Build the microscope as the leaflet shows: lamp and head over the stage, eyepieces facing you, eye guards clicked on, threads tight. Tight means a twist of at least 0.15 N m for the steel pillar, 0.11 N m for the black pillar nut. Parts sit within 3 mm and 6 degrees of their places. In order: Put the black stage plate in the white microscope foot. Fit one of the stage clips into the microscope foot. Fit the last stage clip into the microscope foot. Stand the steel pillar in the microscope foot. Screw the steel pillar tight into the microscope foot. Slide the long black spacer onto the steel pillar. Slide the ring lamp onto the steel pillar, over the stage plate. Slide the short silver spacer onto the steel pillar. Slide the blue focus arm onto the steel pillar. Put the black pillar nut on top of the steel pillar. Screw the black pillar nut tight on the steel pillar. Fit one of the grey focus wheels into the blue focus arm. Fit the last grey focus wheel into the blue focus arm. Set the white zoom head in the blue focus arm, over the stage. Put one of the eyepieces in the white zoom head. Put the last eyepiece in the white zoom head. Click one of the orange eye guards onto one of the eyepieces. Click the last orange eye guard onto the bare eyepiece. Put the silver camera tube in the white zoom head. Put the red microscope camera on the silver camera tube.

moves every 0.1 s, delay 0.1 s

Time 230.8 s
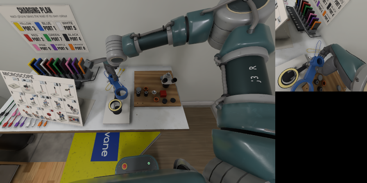C555 R472602348503600496447505585036t516519625i524570625m506569625r490543556l478542551e561526318 E494555

hold
hold
R499501501
R499503501
R499510501
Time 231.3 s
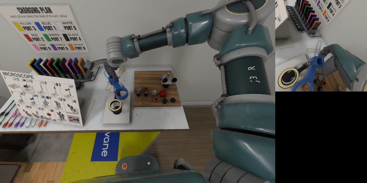C555 R472603348503600496447505585036t515519624i524570625m506570625r490543556l478542551e561527319 E494555

R499518501e501506502
R499522501e501507502
R498521501
R499516501
R499510501
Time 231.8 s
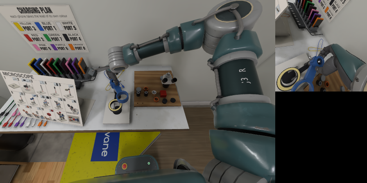C555 R472612348503600496447505585036t515519624i524570625m506569625r490543556l478542551e559532320 E494555

hold
R499503501
R499502501500500500500
hold
hold
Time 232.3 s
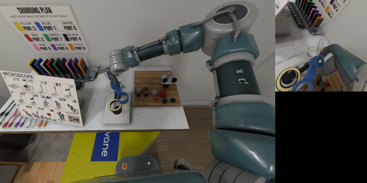C555 R472613348502600496447504585036t515519624i524570625m506569625r490543556l478542551e559532321 E494555

R498504501t501520495i499490497m500492497
R498505501t500507499i499497499m500497499
Rt500499500i500501500m500501500
Ri500502501m500502501
Rt500499500i500503501m500503501
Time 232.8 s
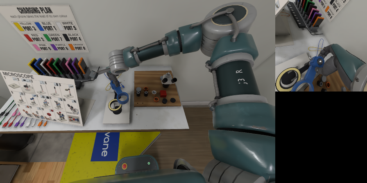C555 R472614348503600496447505585040t515516625i524571625m506570625r490543556l478542551e559533321 E494555

R499501501i500503500m500503500
R499492501t501496500i500506500m500507500r500499501l500499501
R500482501t501494500i500507500m500508500r500499502
R508479500500495500500t500496500r500498506l501498505
R518482500500489500500t500501500r500499504l501499504e532485488
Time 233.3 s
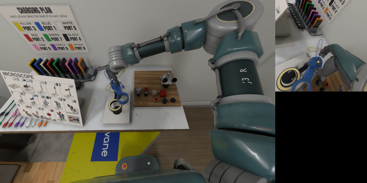C555 R474607348503600496444505583054t515511625i524579626m506579626r490542558l478540553e562530319 E494555

R533488498500480501500t500502500r500499507
R544496496499472501500l500500502
R548502496499470501500r500499503
R545505496500472501500r500500502l500500502
R543508495500472501500l500500502e551532476
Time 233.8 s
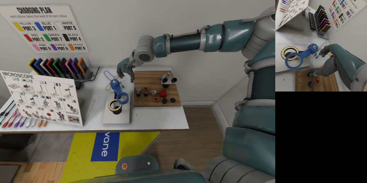C555 R493604346502600497416503553052t515513625i523580626m506580626r491540565l479539557e583530311 E494555

R545511495499471501500e548546475
R550515496499469501500l500500502e541550474
R553519495499467501500e532543475
R555522494500465501500e523529478
R555527494500465500500e516518483
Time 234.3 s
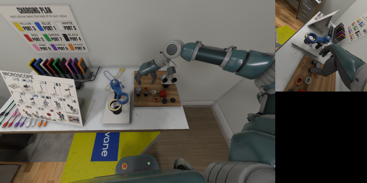C555 R520611343500600499400500499052t515513625i523580626m506580626r491540566l478539560e604551299 E494555

R553531494500466500500e510515488
R548537495499468500500e505515493
R543542496499471500500e501515497
R533543497500477499500e497514502
R521540498500484499500
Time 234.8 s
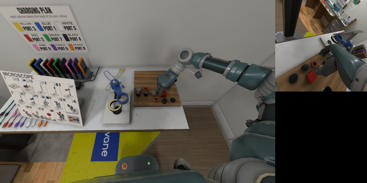C555 R548631339499600500418499442052t515513625i523580626m506580626r491540566l478539560e608561294 E494555

R511532499500491499500
R504523500500496499500
R500513500
hold
hold
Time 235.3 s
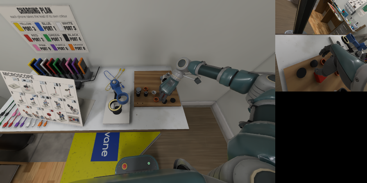C555 R551641339499600500424499435052t515513625i523580626m506580626r491540566l478539560e607565295 E494555

hold
hold
R500508501t500502500i500498500m500498500
R500516501t500505500i500495500m500494500
R499521501i500495500
R499522501t500505500i500494500m500494500
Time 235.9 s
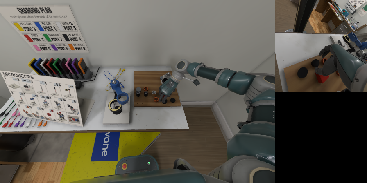C555 R551646339499600500424499435044t515517625i523576626m506575626r491540566l478539560e606568296 E494555

R499519501t500504500i500494500m500494500
R500515501t500504500i500494500m500494500
R499509501t499504500i500493500m500494500
Rt499505500i500493500m500494500
Rt500505500i500493500m500494500
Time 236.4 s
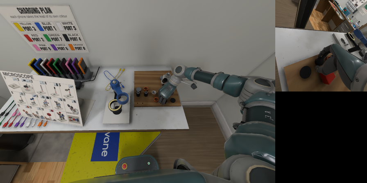C555 R551653339499600500424499435029t515522625i524566626m506566626r491540566l478539560e604571297 E494555

Rt500500499i500498499m500497499
Rt501509498i499495498m500497498r500500499l501500499
Rt502518496i499493498m500494497r500500497l501500497
R499501500t502523494i499490497m500491496
Rr499500497l500500497
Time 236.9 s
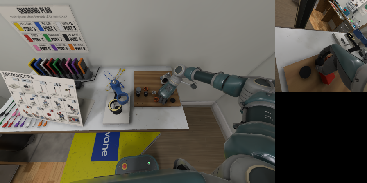C555 R551652339499600500424499435025t515524624i524564626m506565625r491540564l479539557e604571297 E494555

Ri498489496m499490496r499500497
Ri498489497r500500497l500500498
R499500501r500500497l501501498e501495501
R497492501
R492482502r500501497l500501498
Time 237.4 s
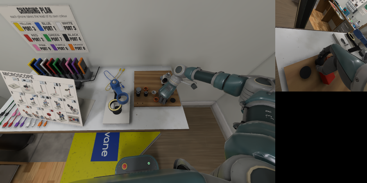C555 R551651339499600500424499435025t515524624i524564626m506565625r490540560l479540554e604569297 E494555

R480472503
R467466504
R456463505499499500500r500501498l500501498
R451463506e482486519
R448465506499500500500
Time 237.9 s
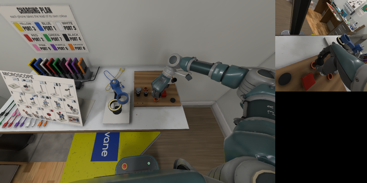C555 R535634341499600499424499435025t515524624i524564626m506565625r490542557l478542552e601565301 E494555

R447466505r499501499
R446468506499500500500
R445469506e470487520
R444470506e466485520
R444471507e462486519
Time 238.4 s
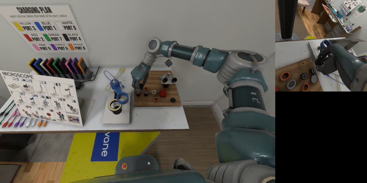C555 R504614344500600498424499435025t515524624i524564626m506565625r490542556l478542551e582556316 E494555

R443473507499500501500e461488516
R444476506e459491514
R450482506e462491510
R457488505
R470497504
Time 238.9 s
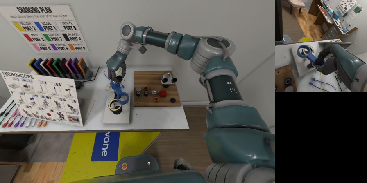C555 R477602347499600497424497435025t515524624i524564626m506565625r490542556l478542551e558551323 E494555

R482504503
R492506502
hold
hold
hold
R499506501
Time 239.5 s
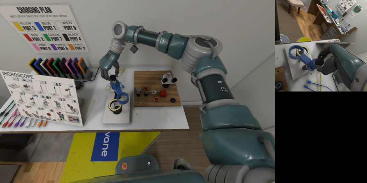C555 R472602347499600497424497435025t515524624i524564626m506565625r490542556l478542551e554552324 E494555

R499510501501500500500
R499510501
R499509501
R499509501
R499508501
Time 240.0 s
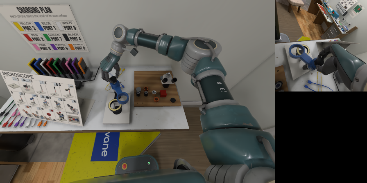C555 R472606347499600498424498435025t515524624i524564626m506565625r490542556l478542551e554554324 E494555

R499505501
R499503501
hold
hold
R499502501500503500500t501511498i499494498m500495498
R499501501500508500500t501500500i500499500m500499500e512494499
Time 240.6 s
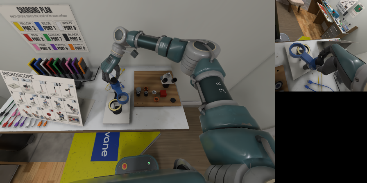C555 R472608347499600498424498435025t515524624i524564626m506565625r490542556l478542551e555555324 E494555

R499501501500516500500t500501500i500499500
R499502501500525500500i500499500m500499500
R499502502500535500500
R499502502500543500500t501502500e533475491
R499502501500542500500e524463491
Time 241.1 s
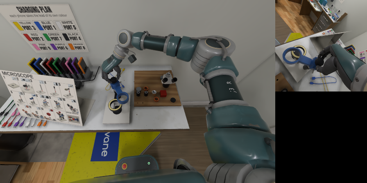C555 R472607348499600499403499476028t514522624i524565626m506566626r490542556l478542551e567548321 E494555

R499502501500535500500t501503499m500498499
R499502502500531500500e503460492
R499502502500529500500m500497499
R499501501500528500500t501502500i499497499m500498499r500499502l500499502
R500502501500527500500t501508499i499494498m500496498r500498509l501497508e494475494
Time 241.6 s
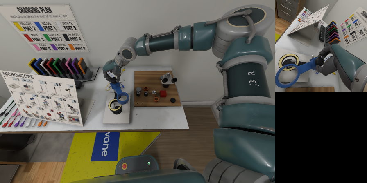C555 R472608348498600500407499537027t515523624i524565626m506566626r490542556l478542551e565527318 E494555

R499502501500527499500t501515497i498491497m500493497r500499506l501498505e502500500
R499502501500527500500t502521494i498488496m500490496r500501501l501500501e506517504
R499502501500532500500t502520495r500500497e503524506
R499502502500543500500t502519495i498489497r500500497l501501498
R499502502500552499500t502517496r500501497l500501498
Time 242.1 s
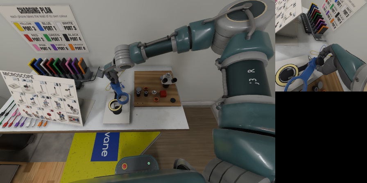C555 R472608348499600500434499575024t514525624i524564625m507566625r490541561l479540555e564532319 E494555

R499501502500556499500t502515496i498491497m499491497r500501497l500500498e459499506
R500502502500557500500t502513497i499492498m499493498l500500498
R500502501500557500500t501512497i499493498m500494498r500501498l500501498e453503502
R500502501500557499500t501511497m500495498
R499502501500557499500t500510498i499494498
